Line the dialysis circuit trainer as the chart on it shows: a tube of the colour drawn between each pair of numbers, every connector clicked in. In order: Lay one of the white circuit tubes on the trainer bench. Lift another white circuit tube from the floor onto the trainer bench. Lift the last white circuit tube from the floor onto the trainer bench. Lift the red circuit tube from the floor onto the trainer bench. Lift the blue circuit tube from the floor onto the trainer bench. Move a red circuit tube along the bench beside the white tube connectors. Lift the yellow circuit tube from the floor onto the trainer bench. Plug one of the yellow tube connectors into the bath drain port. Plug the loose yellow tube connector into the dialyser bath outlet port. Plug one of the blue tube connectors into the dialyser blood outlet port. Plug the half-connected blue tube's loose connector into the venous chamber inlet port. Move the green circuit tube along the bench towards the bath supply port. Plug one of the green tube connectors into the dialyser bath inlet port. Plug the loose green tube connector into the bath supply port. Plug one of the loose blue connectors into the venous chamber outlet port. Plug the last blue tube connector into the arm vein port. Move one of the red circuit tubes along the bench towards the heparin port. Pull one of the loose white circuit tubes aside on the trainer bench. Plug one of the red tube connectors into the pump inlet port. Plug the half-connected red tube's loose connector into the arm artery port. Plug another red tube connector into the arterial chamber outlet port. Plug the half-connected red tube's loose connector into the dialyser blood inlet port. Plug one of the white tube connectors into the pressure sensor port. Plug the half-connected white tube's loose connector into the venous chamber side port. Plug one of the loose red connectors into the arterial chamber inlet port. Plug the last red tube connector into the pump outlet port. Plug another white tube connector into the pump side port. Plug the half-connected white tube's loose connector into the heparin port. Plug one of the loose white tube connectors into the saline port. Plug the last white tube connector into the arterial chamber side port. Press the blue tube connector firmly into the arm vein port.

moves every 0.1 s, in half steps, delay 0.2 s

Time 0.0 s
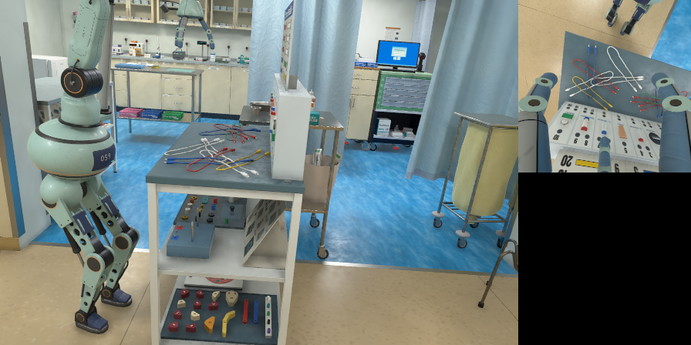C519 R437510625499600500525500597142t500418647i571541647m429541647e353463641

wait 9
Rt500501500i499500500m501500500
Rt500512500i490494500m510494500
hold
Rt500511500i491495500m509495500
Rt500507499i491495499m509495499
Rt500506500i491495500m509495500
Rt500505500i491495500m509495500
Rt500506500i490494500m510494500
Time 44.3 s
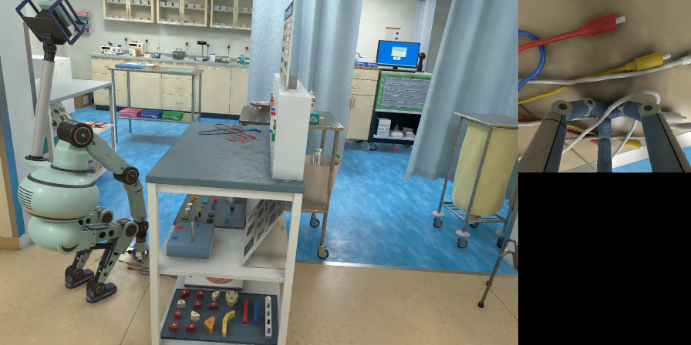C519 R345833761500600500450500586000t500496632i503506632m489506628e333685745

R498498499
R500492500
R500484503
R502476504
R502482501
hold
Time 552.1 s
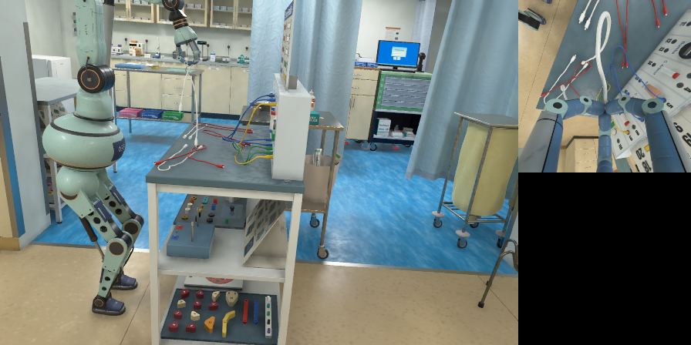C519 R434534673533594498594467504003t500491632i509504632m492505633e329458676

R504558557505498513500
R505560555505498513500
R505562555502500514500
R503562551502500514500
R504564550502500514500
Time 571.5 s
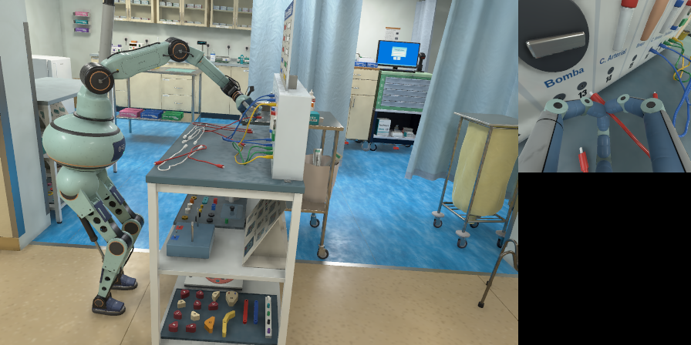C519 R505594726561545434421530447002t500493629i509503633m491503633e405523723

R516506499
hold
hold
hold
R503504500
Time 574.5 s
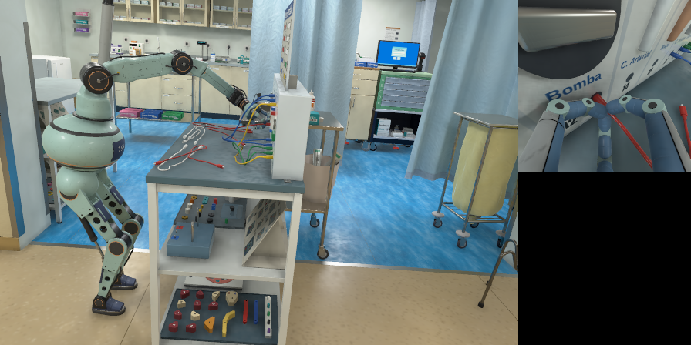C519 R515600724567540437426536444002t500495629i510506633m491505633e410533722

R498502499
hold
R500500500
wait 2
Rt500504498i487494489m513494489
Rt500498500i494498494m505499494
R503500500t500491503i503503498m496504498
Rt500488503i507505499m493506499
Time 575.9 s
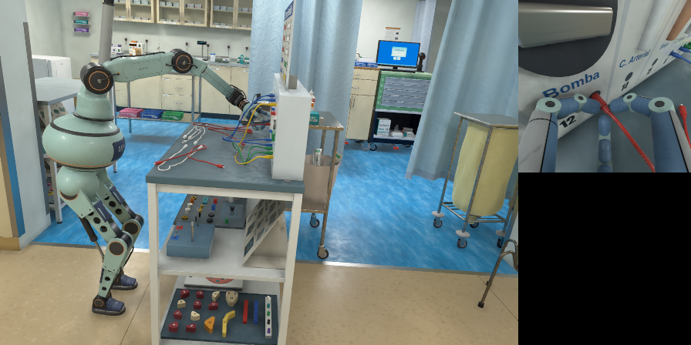C519 R515601723567540438426536443020t500484631i516509632m484509632e409532722

R502500501t500494503
R499498502
R498498503t500494503
R493498503t500495503
R490498503
R484496508
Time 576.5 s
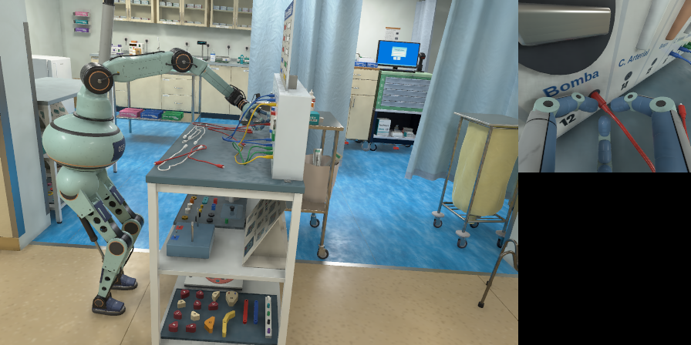C519 R514600724567540438426536443022t500480633i516509632m484509632e409530722

R478492514t500503499
R466484517t500504498
R454474519501502498500t500504498
R443466511511512495500
R433466494524528490500
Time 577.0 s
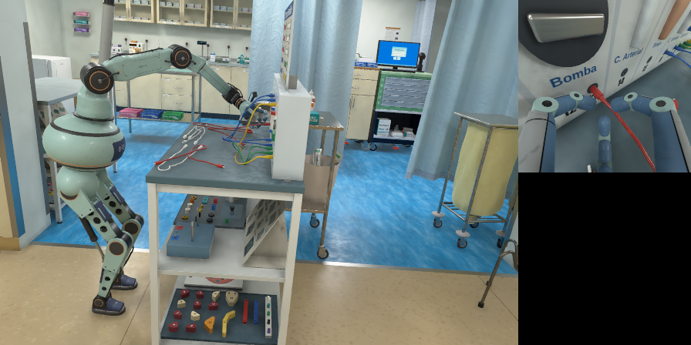C519 R507598727567540438426536443022t500480633i516509632m484509632e405523724

R435472474535540485500
R450484457539544483500i500501500
R465494446539544483500
R476500441539544483500
R482506443539544483500
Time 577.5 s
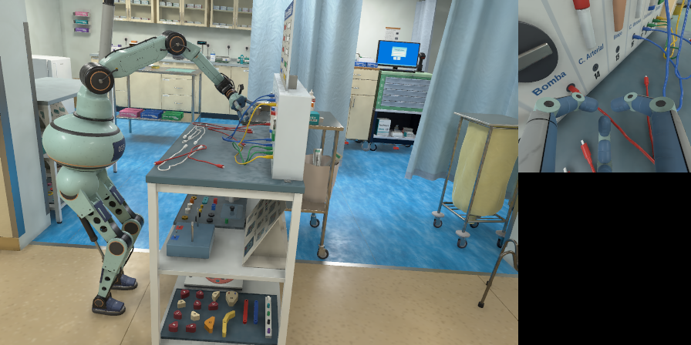C519 R492591721554550432421557478021t500481633i516509632m484509632e401509720

R486508444539544483500
R490512441540544482500
R493514441540544482500
R494520439539542483500
R495524438539540483500
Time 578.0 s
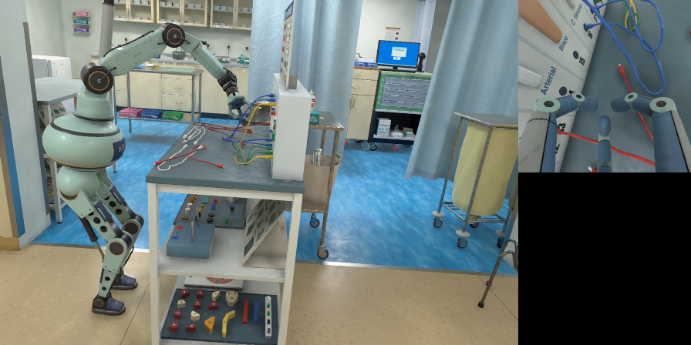C519 R487594706537567436433567532021t500481633i516510632m484509632e402502709

R497530439534536487500
R499532446528530488500
R502534460520520492500
R502534472511510495500
R502524484
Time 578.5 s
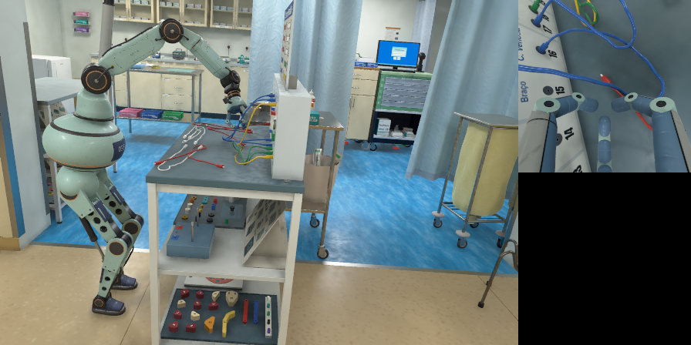C519 R486601692528580447457560568022t500481633i516510632m484509632e403499700

R501512496
R500502500500500500500
hold
hold
R503502492
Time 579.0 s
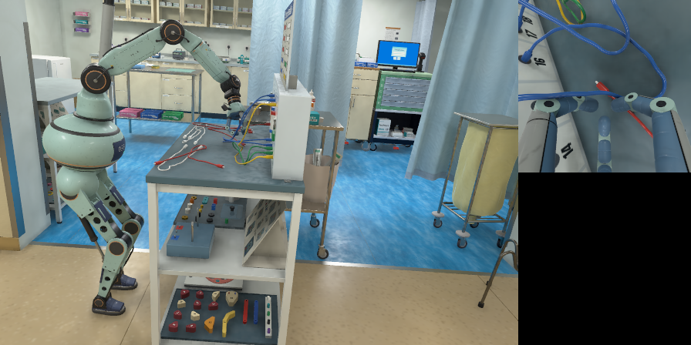C519 R486606688527582449462557572021t500481633i516510632m484509632e405500697

R506504485500502500500
R509512477500504500500
R509520474500506500500
R507526480500506500500
R505530486500504500500
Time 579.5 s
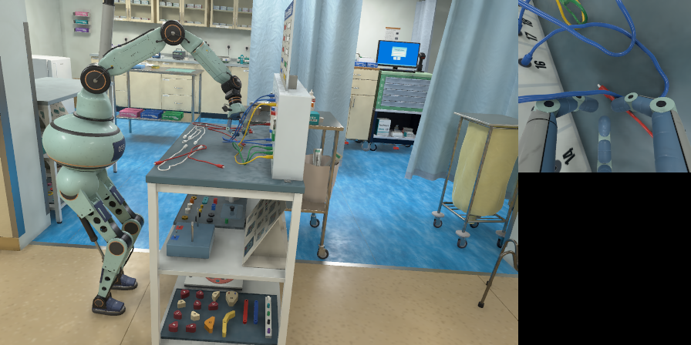C519 R488608684526582449463557573021t500481633i516509632m484509632e407503696

R503528492500502500500
R500526497
R500518500i500500501
R500514500
hold
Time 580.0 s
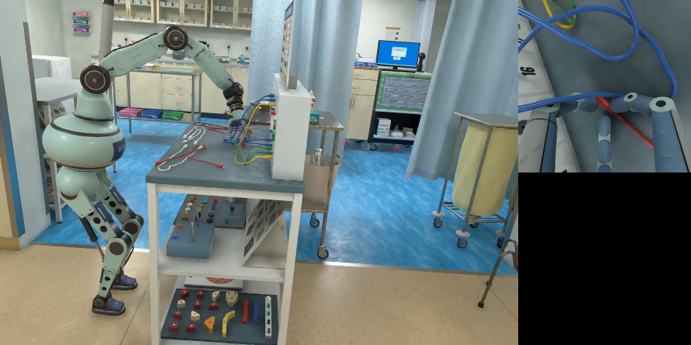C519 R489615682524582448465557574021t500481633i516508632m484509632e410507696

Ri500503502
hold
Ri501505502
R501506498t500505500i496501502m504498501
Ri496500501m504498500
R498506499t500505500m504498500
R497506498t500505500i495500501m505497500
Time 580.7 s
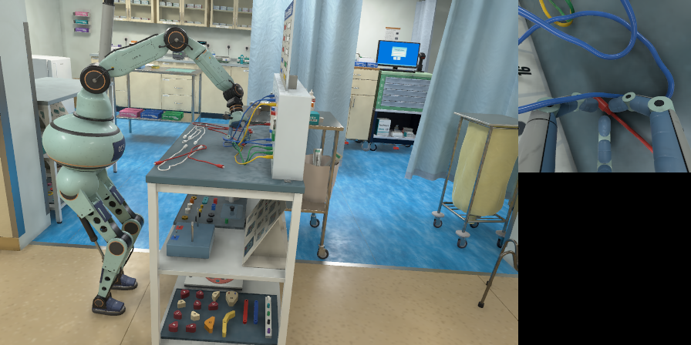C519 R489616682524582448465557574019t500482633i515506632m484509632e410508696

R497506498t500504500i495500501
R497506498t500504500m504497500
Rt500499500i495500500m500500499
R498506499t500502499i497500499m504498497
Rt500504497i494499496m507497495
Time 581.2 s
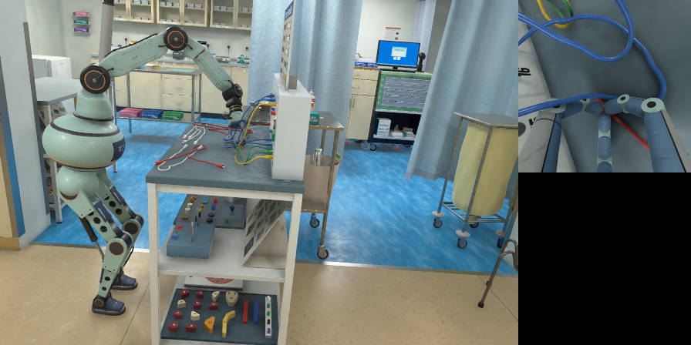C519 R488616682524582448465557574007t500488633i509503633m489506634e410507696

R501498498i494499496m509496495
R501490498t500505497m509496494
R501480498i493499495m510495494
R503472500t500504498i492498494m510495493
R506464499i491498494
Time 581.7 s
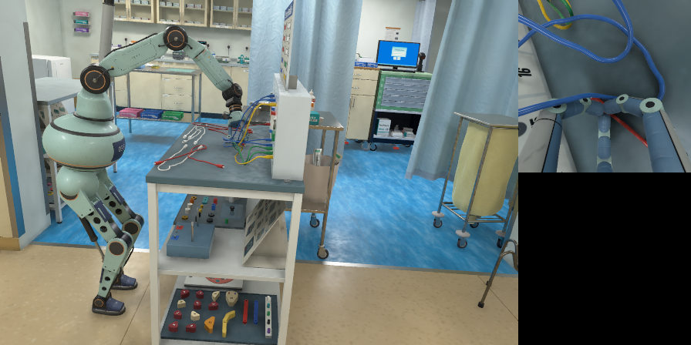C519 R487615682524582448465557574005t500491631i509502632m489506634e409506695

R508462499t500504498i490498494m511494492
R508466499
R507476497
R504488498
R503496500t500504498
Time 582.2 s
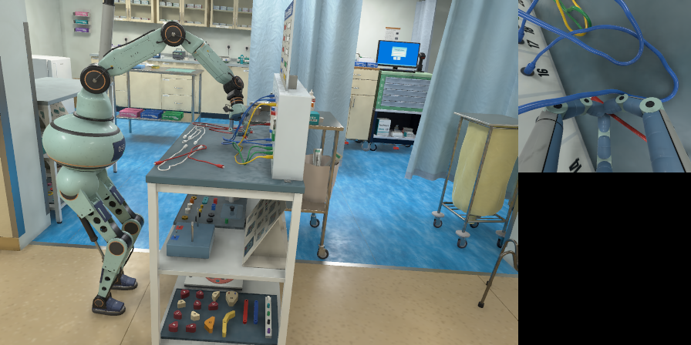C519 R489605681525582448465557574003t500492631i509501632m489505634e407502694

hold
hold
Ri489498494m512495492
R499500502
R499496512
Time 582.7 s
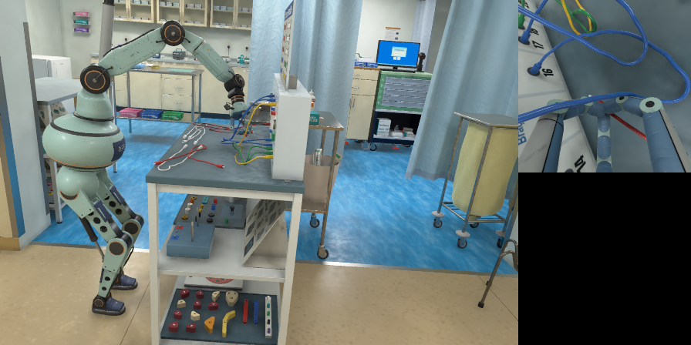C519 R490604681524582448465557574003t500493631i509501632m489505634e407502694

R499490526
R499488539493494503500t500504497m512494491
R501488547488486506500
R508488545480476511500
R514486539472466515500
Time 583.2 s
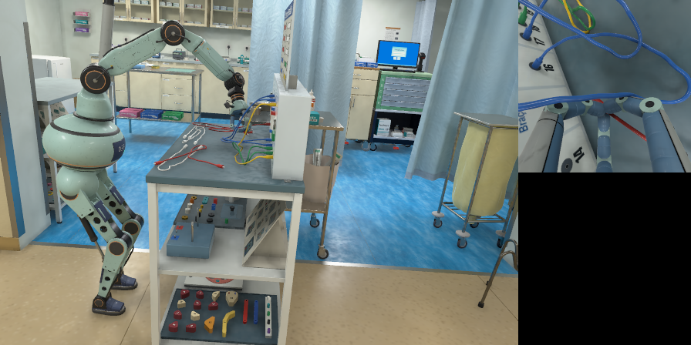C519 R490603686525581447463558572003t500493631i509501632m489505634e406502697

R523486523468462517500
R527488507467460516500
R527490492467460516500t500505496i487497492m513494490
R524492483467460516500t500506496i486496491m514493489
R522494476467460516500t500507495i485496490m515493488
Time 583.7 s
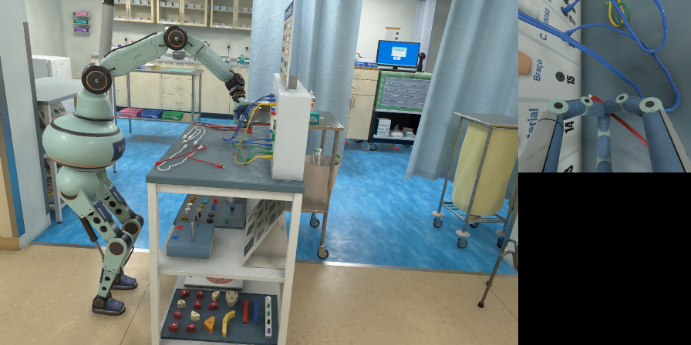C519 R494599694533571437437566542003t500493631i509501632m489505634e407507704

R520496475467460516500
R520496472467460516500
R519496469468460517500t500506496i486497491m514493489
R519496467471464514500t500507495i485496490m515493488
R517498466475470511500
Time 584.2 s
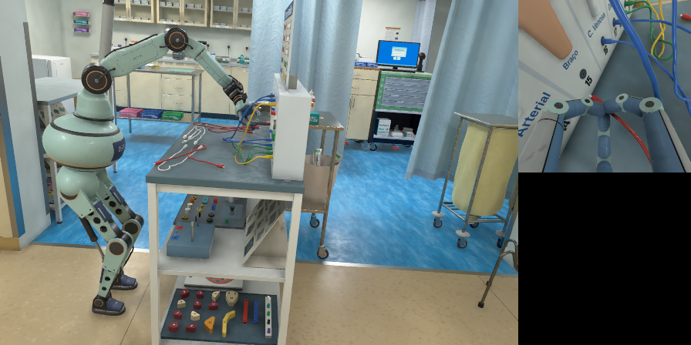C519 R501597687549555432420559489003t500493631i509501632m490505634e408507702

R520498465480476511500t500504497i488498493m512494491
R523496465488484506500
R522498472493492503500
R521498481
R513500489
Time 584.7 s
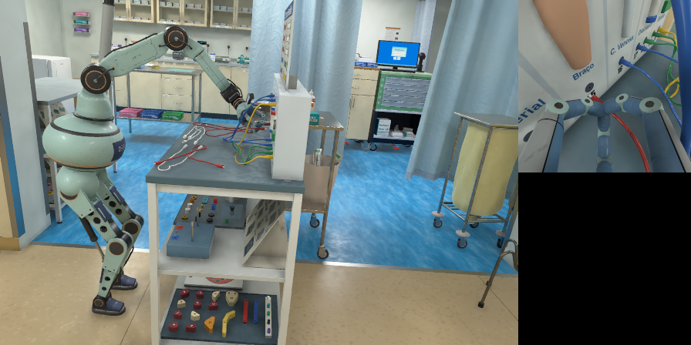C519 R507595678559548435420547461003t500493631i509501632m489505634e409507698

R504500498
hold
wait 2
R501502498
R501506498
R500510497
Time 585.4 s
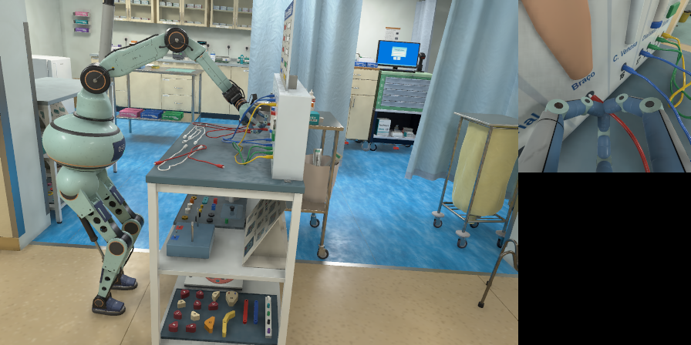C519 R510595676560547435421546461003t500493631i509501632m489505634e410508697

R500514497
R502514497502498501500
R505514496
R506510495
R510508497499500502500
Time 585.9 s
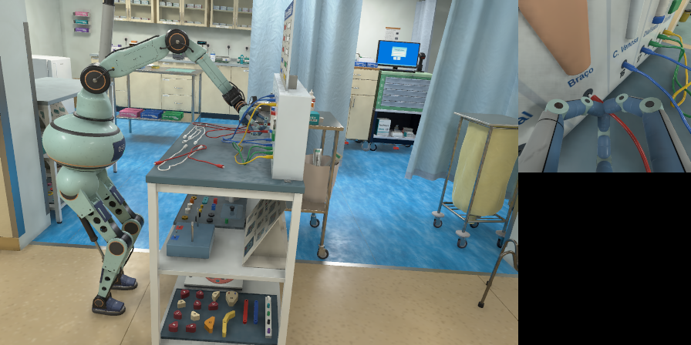C519 R510598675560548436421546461003t500493631i509501632m489505634e411509697

R511504498
R511502498
R508500499
R507500500t500505497i487497492m513494490
R507500500t500506496i486496491m514493489
